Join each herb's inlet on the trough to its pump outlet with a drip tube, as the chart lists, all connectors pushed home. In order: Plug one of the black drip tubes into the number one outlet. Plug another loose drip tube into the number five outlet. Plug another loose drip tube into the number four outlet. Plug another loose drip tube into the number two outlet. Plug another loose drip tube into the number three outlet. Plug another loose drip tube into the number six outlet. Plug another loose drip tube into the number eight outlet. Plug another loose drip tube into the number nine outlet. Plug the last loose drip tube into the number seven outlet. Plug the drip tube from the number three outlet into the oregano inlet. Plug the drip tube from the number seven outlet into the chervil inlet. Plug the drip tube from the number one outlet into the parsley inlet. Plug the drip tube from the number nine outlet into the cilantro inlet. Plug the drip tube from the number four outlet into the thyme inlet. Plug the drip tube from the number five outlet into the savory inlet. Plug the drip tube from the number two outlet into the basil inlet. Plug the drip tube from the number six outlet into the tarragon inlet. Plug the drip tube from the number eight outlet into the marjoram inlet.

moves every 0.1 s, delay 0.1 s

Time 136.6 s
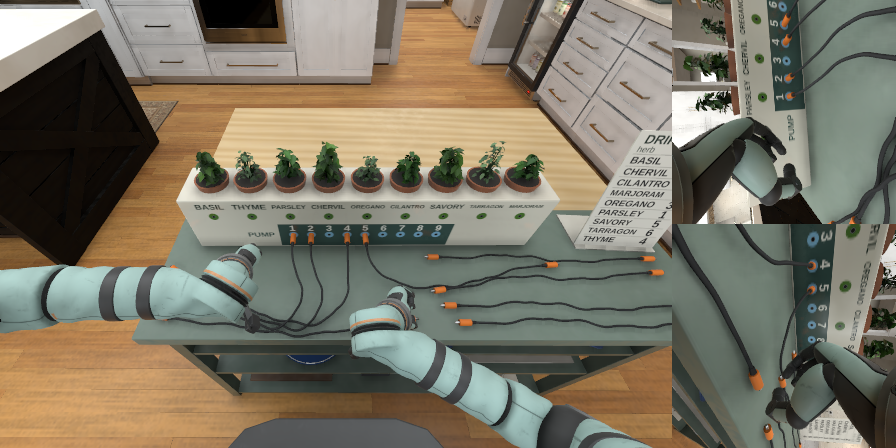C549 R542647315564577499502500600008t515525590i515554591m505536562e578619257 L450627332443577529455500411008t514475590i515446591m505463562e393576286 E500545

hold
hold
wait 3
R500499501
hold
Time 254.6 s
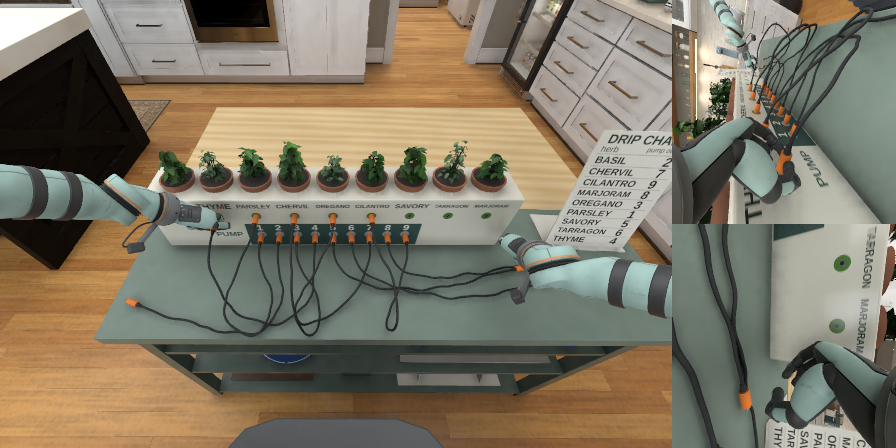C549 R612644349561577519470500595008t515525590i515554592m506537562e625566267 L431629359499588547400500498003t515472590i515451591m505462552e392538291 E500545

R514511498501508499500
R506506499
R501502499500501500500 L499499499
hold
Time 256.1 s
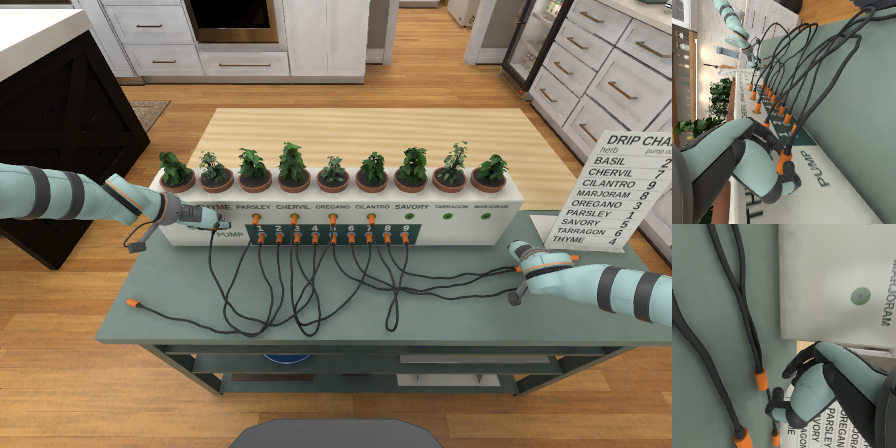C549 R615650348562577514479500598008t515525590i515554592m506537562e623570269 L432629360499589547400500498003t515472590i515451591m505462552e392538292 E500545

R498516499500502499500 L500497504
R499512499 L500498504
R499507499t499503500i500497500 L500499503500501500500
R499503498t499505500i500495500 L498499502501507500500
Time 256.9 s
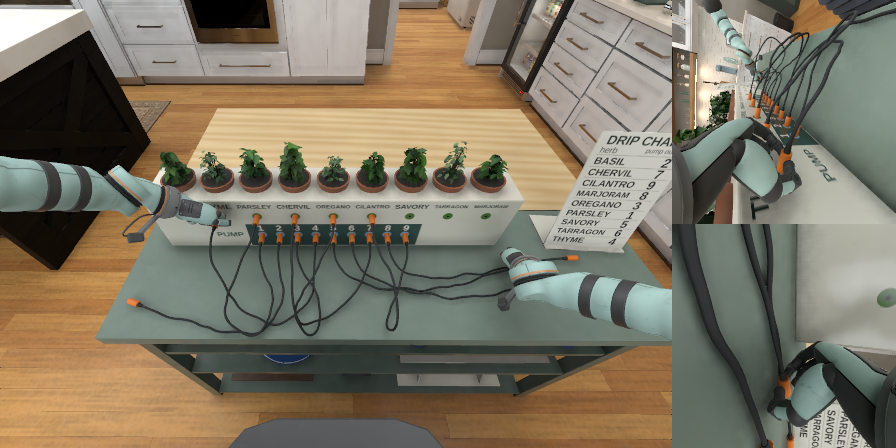C549 R615656349563576513480500598006t515526591i515551592m506537562e621575270 L432629363505588547401500511002t516472589i516451591m505462552e395540295 E500545

Rt500499500i501494500 L501498501t501485492i503514491
Ri501495500 Li502515491
Ri501495500 Lt500485492
Rt501505498i501496497
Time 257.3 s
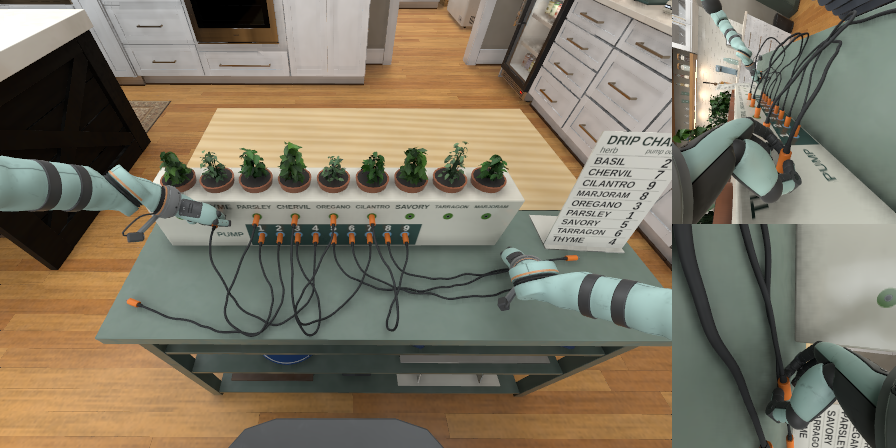C549 R615656349563576513480500598005t515524591i516548592m506537562e621575270 L432629363505588547401500511002t516471589i516451591m505462552e395540295 E500545

Rt501513495i502490493m500500498
Rt502519491i503484489m500500497 L501498503501501500500
Rt502518491i503484490 L501498505501502500500
Rm500500498 L501498506500503500500
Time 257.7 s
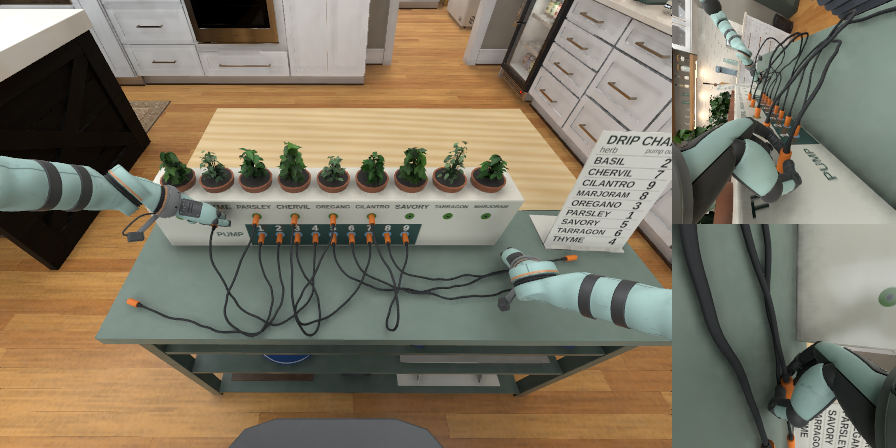C549 R615656348563576513480500598000t515530589i516543590m506537557e621575270 L432629364506588548401500512002t517471589i516451591m505462552e395541295 E500545

Rt502516491i503487491m500500498 L501498506500503500500
Rt502516491m500500498 L501498507
Rm500500498 L501498507
Rt502517490i503485490m500500498
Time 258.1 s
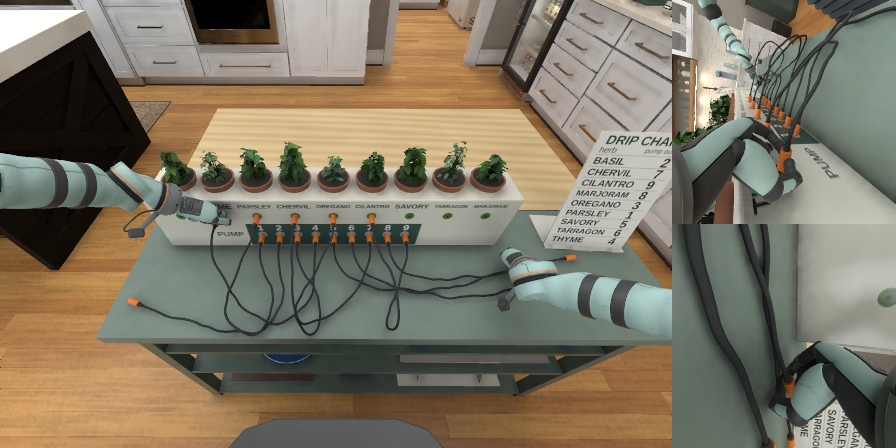C549 R615656349563576513480500598000t515530590i516543590m506538555e621575271 L432629365507588548401500515001t518471589i516451591m505462552e396542296 E500545

Rm500500498
Rt503518489
Ri504485489
Rt503519489
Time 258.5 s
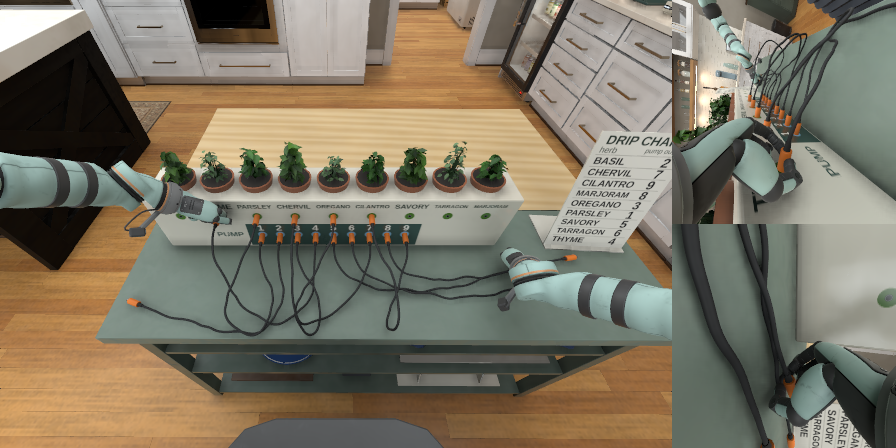C549 R615656349563576513480500598000t515530590i516542591m506538553e621575271 L432629365507588548401500515001t518471589i516451591m505462552e397542297 E500545

R501500500t502516491i503488491m500500501
R501499500t501506497i501499497m500500502
Rt500497499i499509500m500499505
R501498500t500494501i498512501m500499508
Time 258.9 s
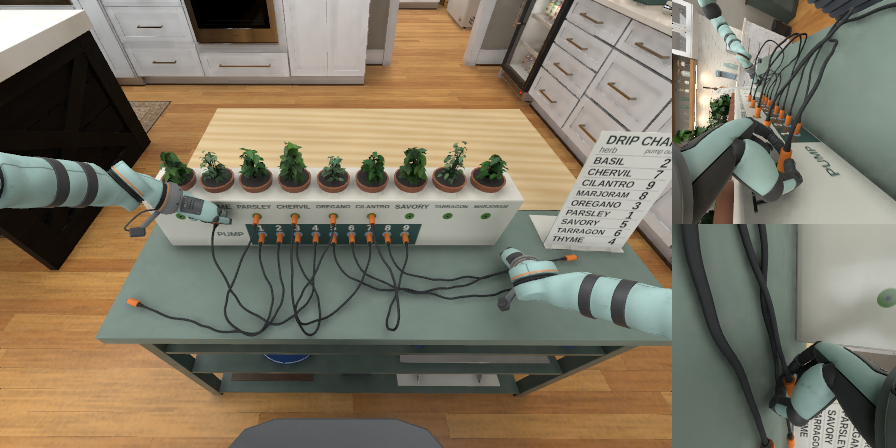C549 R615656349563576513480500598000t515531590i516545590m506538554e621575271 L432629365507588548401500515001t518471589i516451591m505462552e397542296 E500545

Rt500492501i498512501m500499509
R500497500i499507501
R500494500t500498500i500501500
R501490500
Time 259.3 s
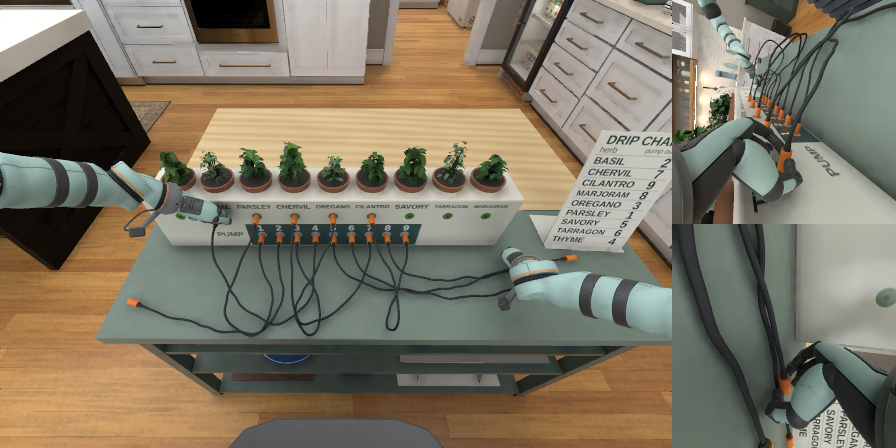C549 R615655349563576513480500598010t515524591i515556592m506536563e621574270 L432629365507588548401500515001t518471589i516451591m505462552e396542296 E500545

R500486499t500501500
R500484499m500500499
R500486500
R500490500
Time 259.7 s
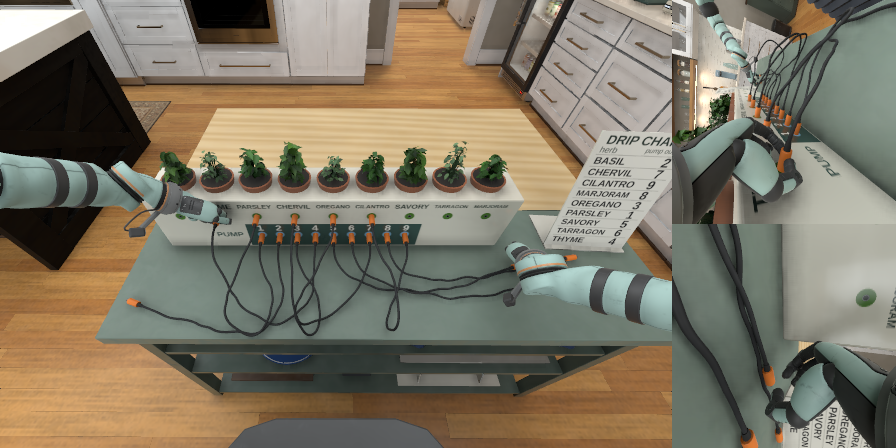C549 R615649348563576513480500598009t515524591i515554591m506537562e623570269 L432629365507588548401500515001t518471589i516451591m505462552e397542296 E500545

hold
Lt497486492i502515490
R500499500
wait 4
R501500500
hold
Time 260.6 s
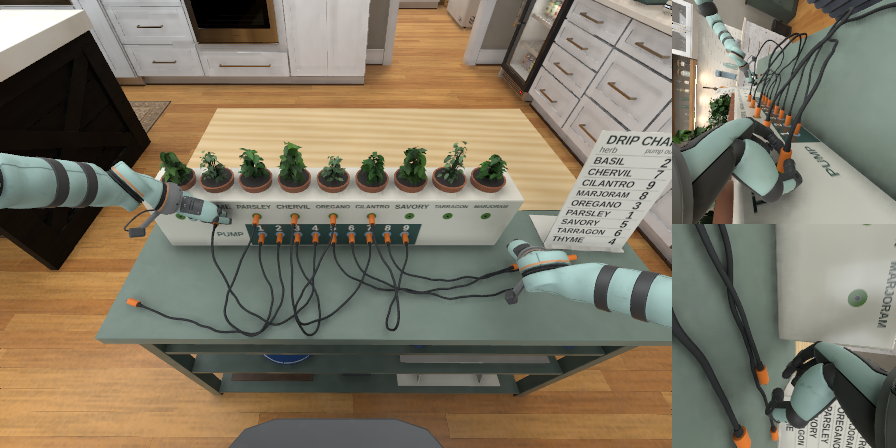C549 R615648348563576513480500598009t515524591i515554591m506537562e624570269 L432629365507588548401500515001t517471589i516451590m505462552e396542296 E500545

hold
R498504502501497501500
R497510504501494501500
R498514503500493500500
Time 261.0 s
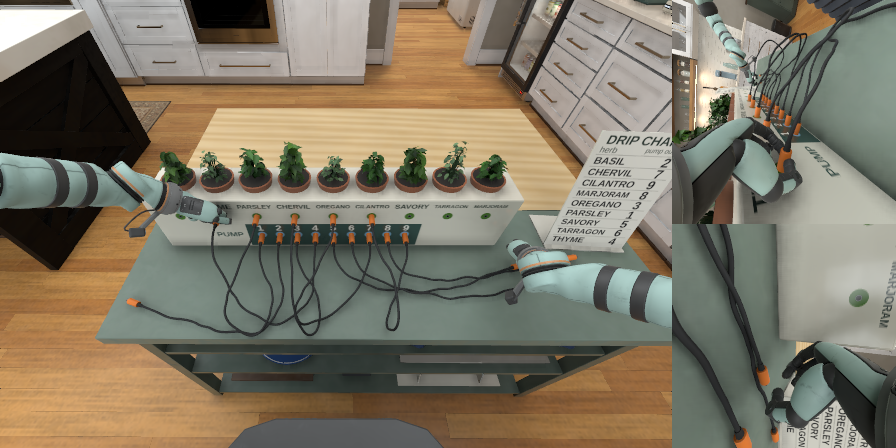C549 R614650349562577515477499597009t515524591i515554591m506536562e623571269 L432629365507588548401500515001t517471589i516451590m505462552e397542296 E500545

R499516502500494500500e496507504
R499513501500496500500
R500508500
hold
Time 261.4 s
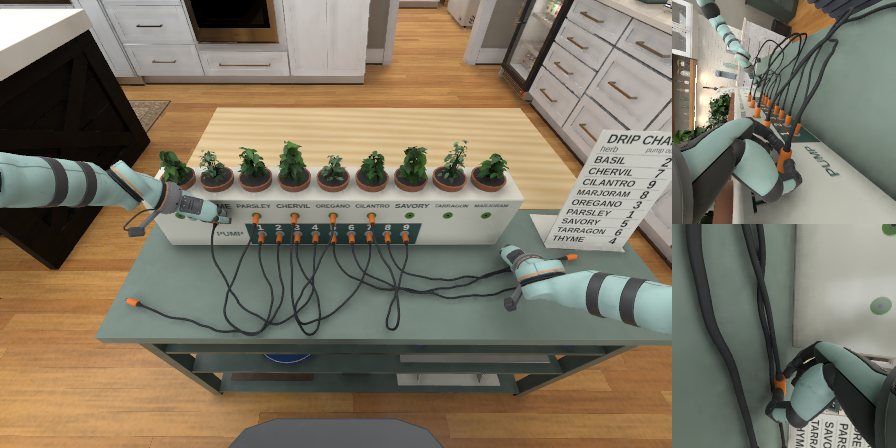C549 R614655350561577520470499595008t515524591i515554591m506536562e622573270 L432628365507588548401500515001t517471589i516451590m505462552e396542296 E500545

hold
hold
R500501500t501501500i500498500
Rt501504500i501495500 Lt496486493
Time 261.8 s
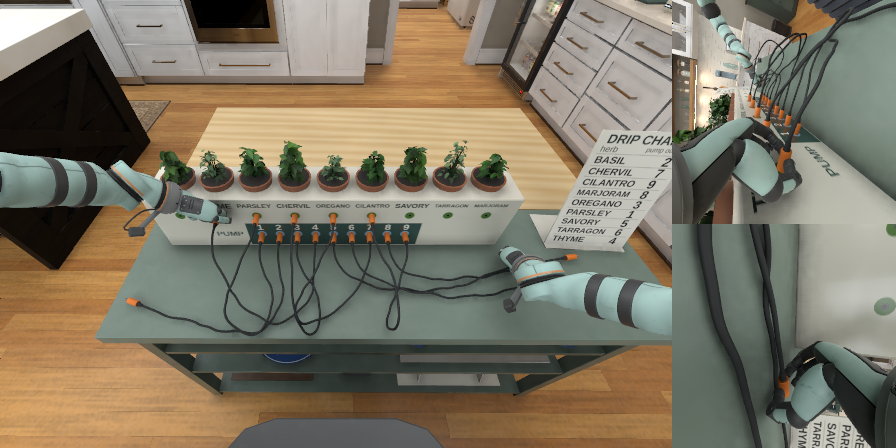C549 R614656350561577520470499595008t514525590i515554591m506536562e622573270 L432628365507588548401500515001t517471589i516451590m505462552e397542296 E500545

hold
Ri501495500
Ri499500500
Rt501501499i500497499
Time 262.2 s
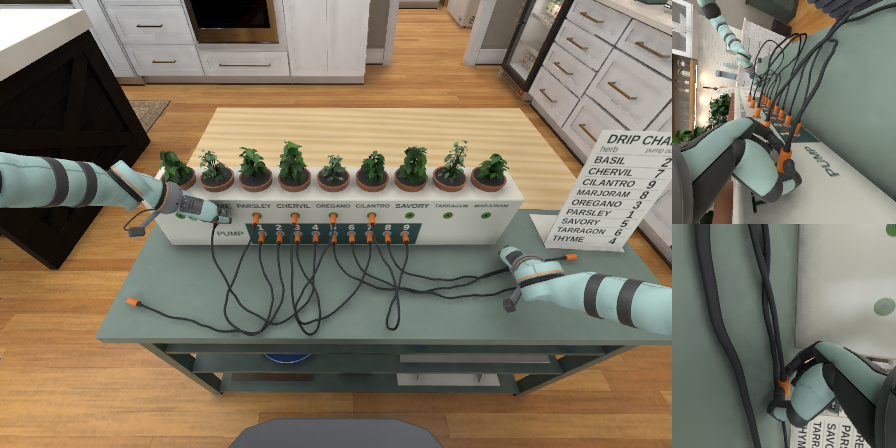C549 R614656350561577520470499595005t514527591i515551592m506536562e622573270 L432628365507588548401500515001t517471589i516451590m505462552e397542296 E500545

Rt502508496i502491495m500500498
Rt503515492i503485491m500500497
Rt503517491i503484490
Rm500500497
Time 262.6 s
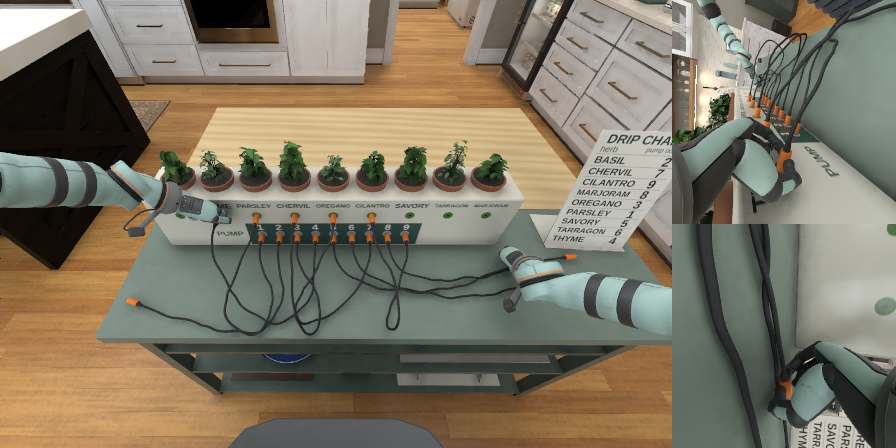C549 R614656350561577520470499595001t514529589i516548590m506537560e622573270 L432628365507588548401500515001t517471589i516451590m505462552e396542296 E500545

hold
Rm500500497
Ri503485491
R500498499 L501497503500501500500t499489495i502512493
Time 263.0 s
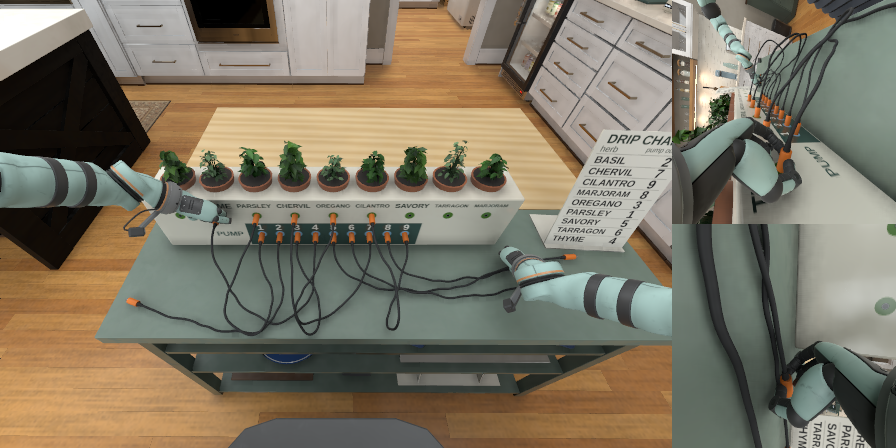C549 R614656350561577520470499595000t514530589i516548590m506537556e622573270 L432628365507588548401500515001t517471589i516451590m505462552e396542296 E500545

R498490499499498500500t503515492m500500498 L501497502t499496499i501505498
R495480500499495500500t502514493i503485492m500500498 L500497501t500501500i501500500
R486476501499490501500t502510496i502489495m500500498 L500497500i500499500
R476478501498485502500t501507497i501492496m500500498 L500497499t499502500i500498500
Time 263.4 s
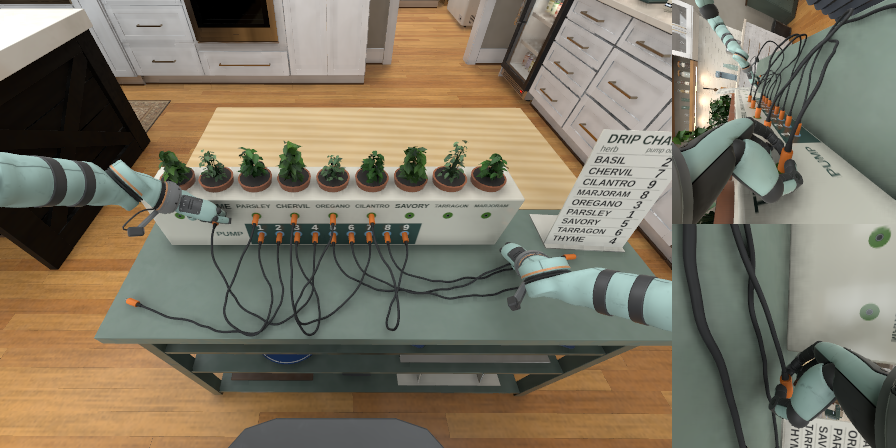C549 R610649350559577524462500593000t514530589i516548591m506537554e624568269 L432628365508588548401500515004t518473590i516450591m505462552e396541296 E500545

R469481500498483502500t502509496i502490494m500501498 L500489495500498500500t499502500i500498500
R467485500498482501500t502511495i502488493 L500480490500496501500
R466486500498482501500t502513493i502486492 L496475484501490501500i499498500m500500501
R466487500497482502500t503515492i500486491e496487511 L492475481502485501500t499500500m500501505
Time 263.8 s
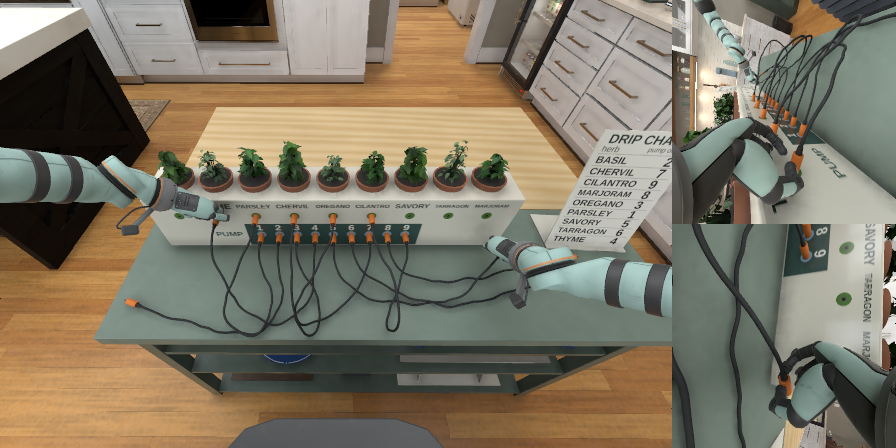C549 R596643351550579536439502579001t514529589i516548591m506538552e625562269 L431621361503587549400499507007t517475590i516448591m505462552e392534290 E500545

R465488500497482502500t503516491i503484490e495486512 L487483479502483501500t498500500m500502506
R465488500497482502500e494488513 L481492478502483501500t498500501i499499501m500501506
R465489501497482502500t503514492i503486491e493488514 L477501479502483501500m500500505
R466488501498481502500t503515492i503485491e492486515 L475508481502482501500m500499504
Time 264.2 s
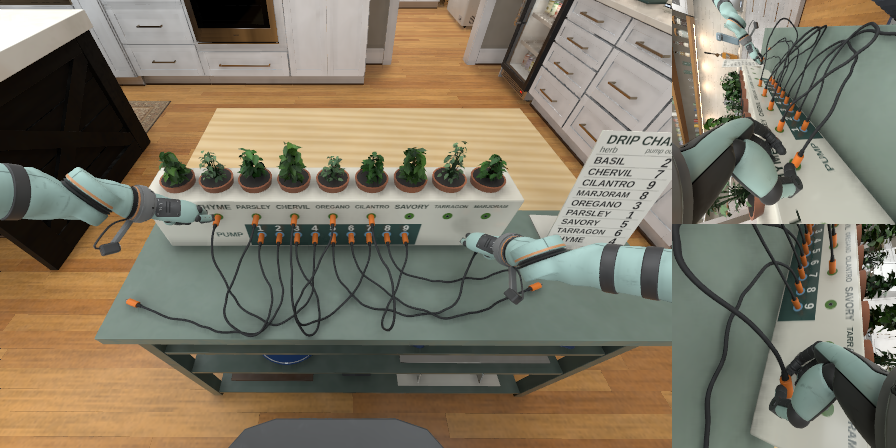C549 R580639352536582544420504559001t514529589i516548591m506538552e622557275 L423618352488585551402498481007t515475590i515446592m505464559e383529280 E500545

R466488501498482502500t503516492i503485490 L475511482502482502500
R466488500497482502500 L476511482502483502500
R466488500497482502500 L476511482502483501500m500500501
R466488501497482502500 L475511482502483501500
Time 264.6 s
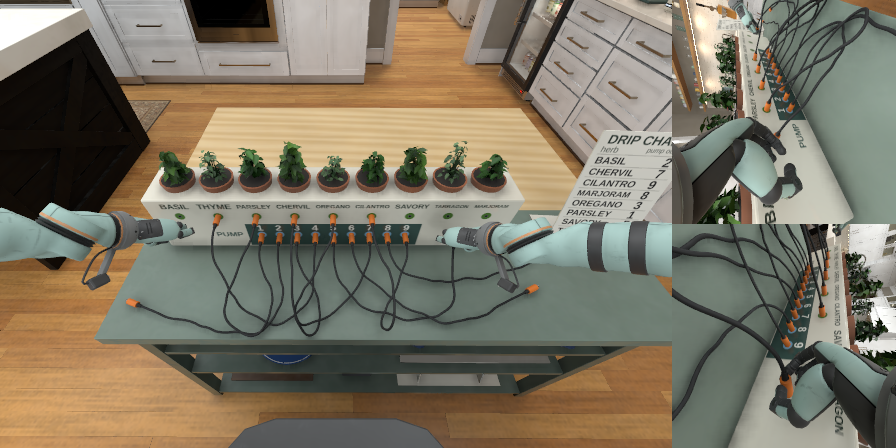C549 R567635353523584549408503538000t513530589i516548591m506538552e619552281 L413622346475584548409496458008t515475591i515446592m505463562e376533271 E500545

R466488501497482502500 L475511482503483502500
R466488502497482502500 L475511482503482502500
R467490505497482502500 L475511482503482501500
R470492508497483502500 L476511483503483502500
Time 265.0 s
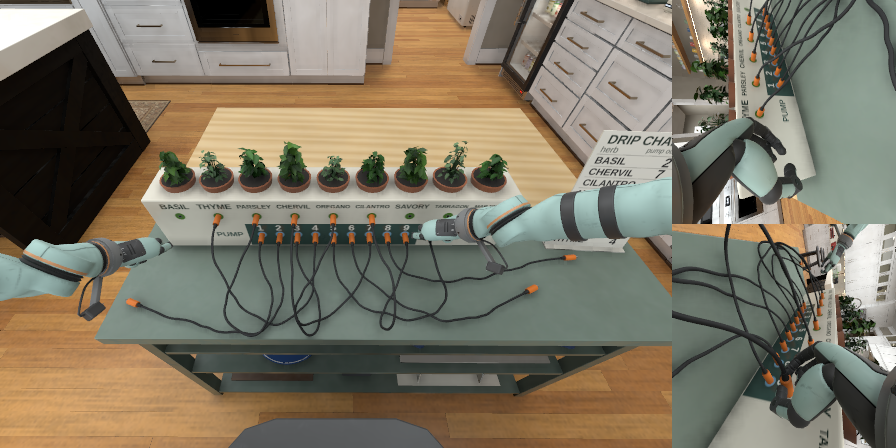C549 R549630354505587550400501508000t513530589i516548591m506538552e606540294 L400629337459581542426497433007t515475591i515446592m505463562e370542259 E500545

R480496511498488501500t504511494i502488492 L477511483502483502500
R491500512499493500500t503507497i501492495m500501499 L477512483502482501500
R498500507t503506498i501493496 L479515484503482502500
L482519485502483502500
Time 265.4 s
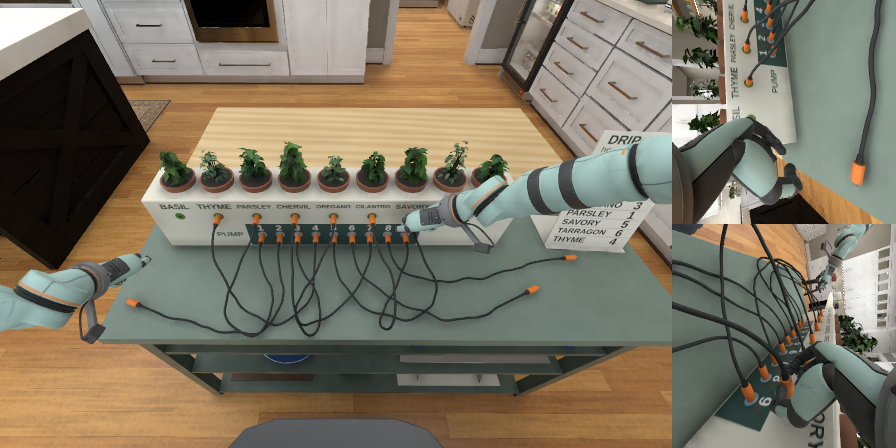C549 R543630359498588548400500495001t514529589i515548591m506538552e596537300 L389635330447579532447498415007t515475591i515446592m505464562e369546256 E500545

R501499499m500500501 L486523488502483502500
L490525491502483502500
L495522495502487502500e506522514
L500516499501492501500e505516511
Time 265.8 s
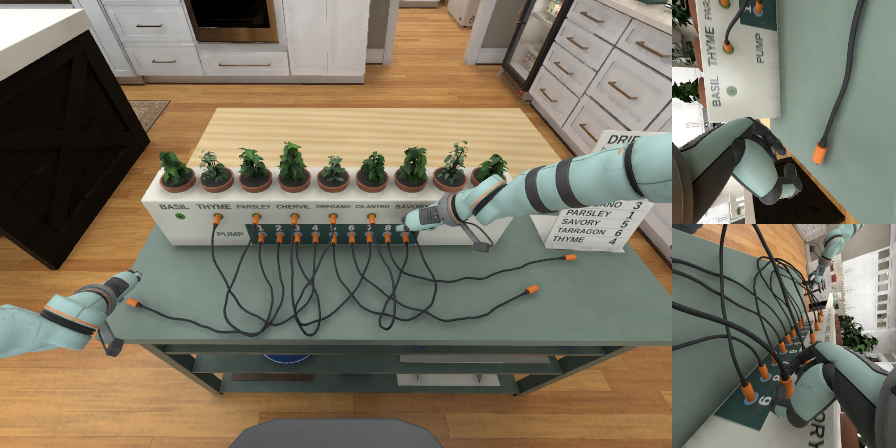C549 R543630359498588548400500495002t514529589i516548591m506538553e596537300 L384646326440577521468500405007t515475591i515446592m505464562e370555259 E500545

L502507500e503509506
L501501499
hold
hold
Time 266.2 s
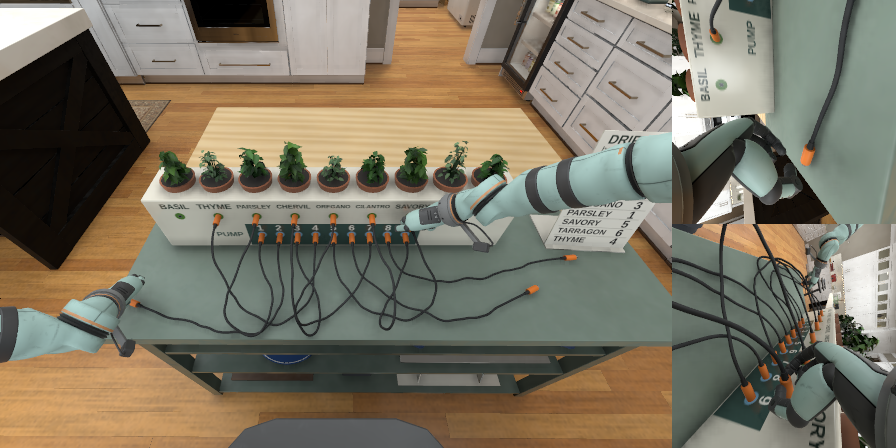C549 R543630359498588548400500495002t514529589i516548591m506538553e596537300 L384648326439577519471500404007t515475591i515446592m505464562e370557260 E500545

L501498499
hold
R501499499
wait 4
R502497500 L502504498500502501500
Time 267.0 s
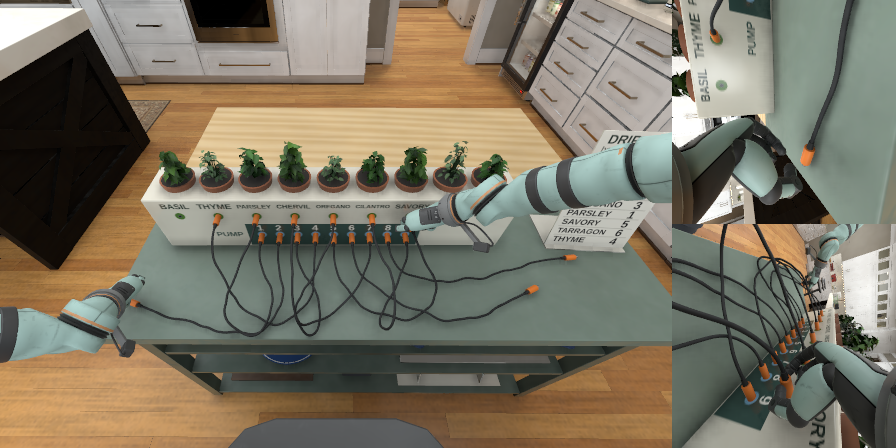C549 R543630359498588548400500495002t514529589i516548591m506538553e596537300 L384648326439577519471500404007t515475591i515446592m505464562e370557260 E500545

R504495502 L503510498500504501500
R503496503 L502513498500504500500
R501497504 L501515498500503500500
R500498504 L501512499
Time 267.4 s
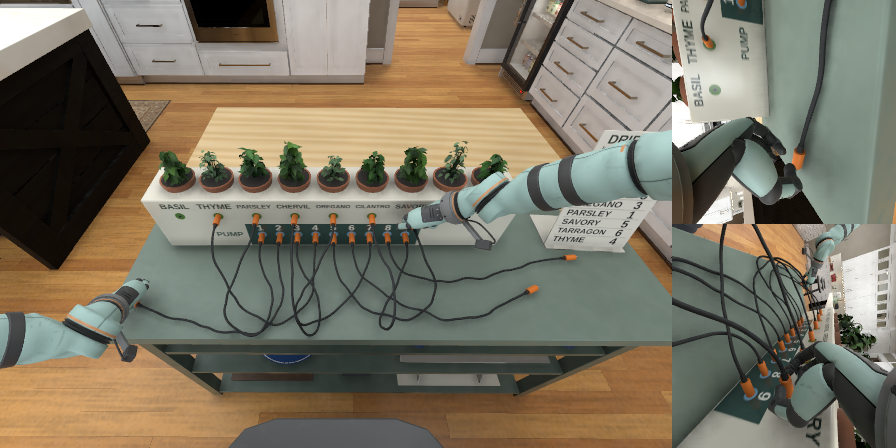C549 R544629360498588548400500495002t514529589i516548591m506538553e595536300 L385653326439576522466500406007t515475591i515446592m505464562e371561261 E500545

R500499503501500500500 L501507499t500498500i501503500
R500501501505502501500t501506498i501494498 L501503499t500496500i501505500
R499501501508503501500t501507497i501494497 Li501505500
R500500501506500500500t500508496i501493496 Li501505500
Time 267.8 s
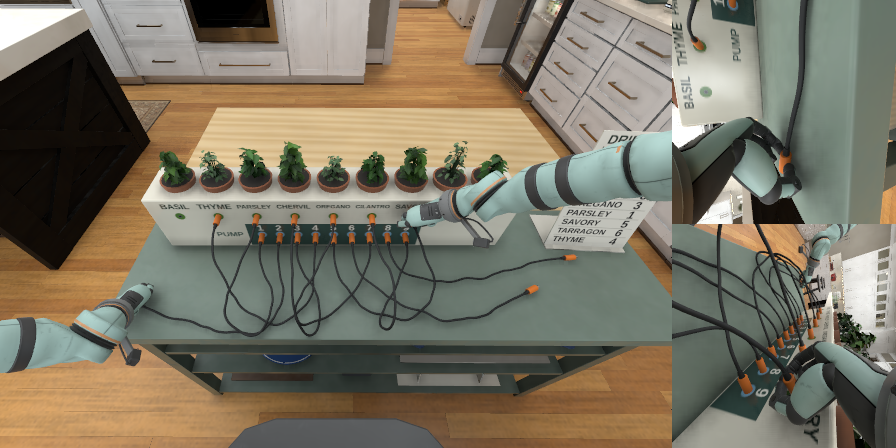C549 R544629362498586551400500496000t516532589i517543589m506539552e597538300 L385656326439576523465500406006t514474591i515447592m505464562e372563262 E500545

R500499501503496500500t501509495i501493495 Lt500502499i500501499
Rt501510495i501491495 Lt501495497i501507496m500500499
Rt501512494i502490494 Lt502488493i503513492m500500497
R500498501t501514492i502489492m500499501 Lt503484491i504516490
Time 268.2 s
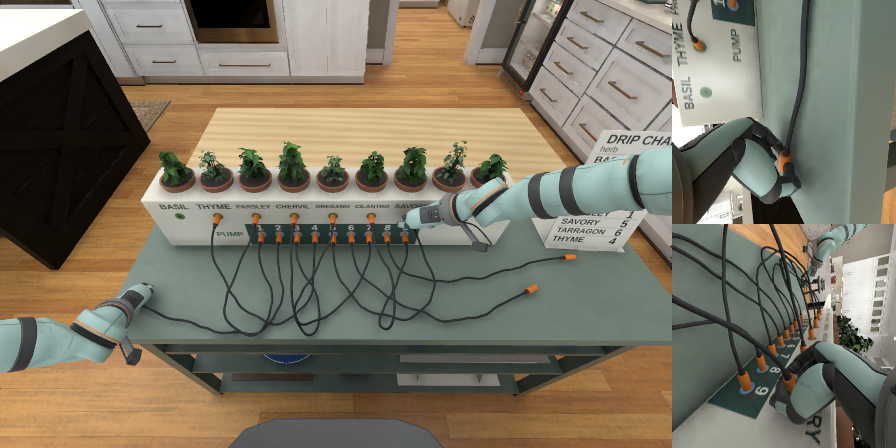C549 R544630362496583556400500494000t516533589i516542590m506539552e599541299 L385656326439576523465500406003t514472590i515449591m505464562e372563262 E500545

Rt502515491i503487491 Lt502485492i502515491m500500497
Rt502515490 Lt502485492i501516491m500500497
Rt502516490i503486490
Rt502517489i503486489 Lm500500497
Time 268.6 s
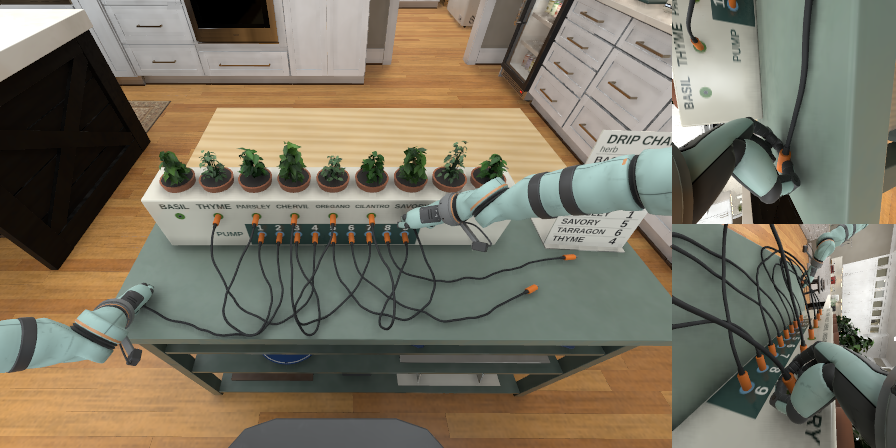C549 R544629363496583556400500494000t516533590i516541590m506538552e599541299 L385656326439576523465500406002t515471589i516450591m505463558e371563262 E500545

R500498498
R500498494t502518489i503485489
R500499491t502516490i503486490 Lm500500498
R499499491t501513492i502489492
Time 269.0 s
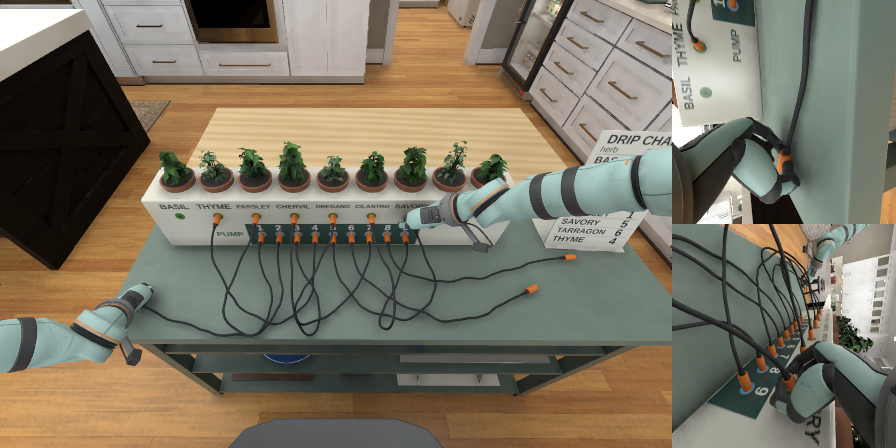C549 R544629361496583556400500494000t516534590i516541591m506538552e600541298 L385656326439576523465500406002t515471590i516450591m505463555e371563262 E500545

R500498493
Lm500499499
hold
hold
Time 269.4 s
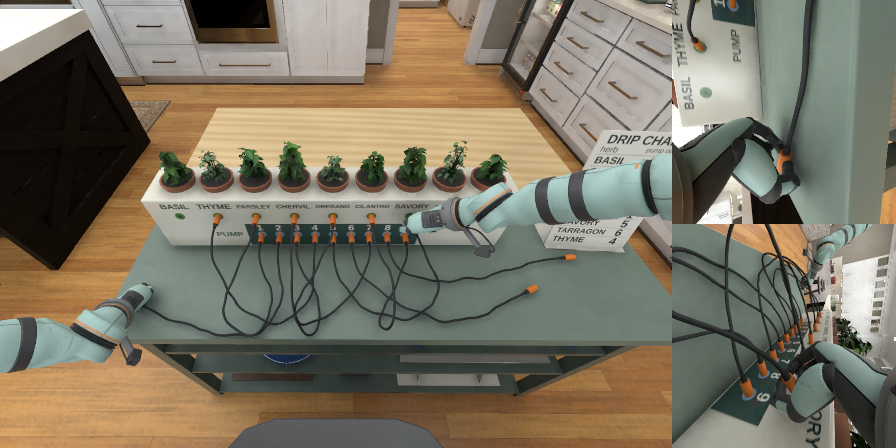C549 R544629359496583556400500494000t516534591i517541591m506538552e602541297 L385656326439576523465500406002t515471590i516450591m505463553e371563262 E500545

R499499499
R500498498
R502495490500502500500
R506492482500504500500
R517496482500510500500 L499502498500500500500
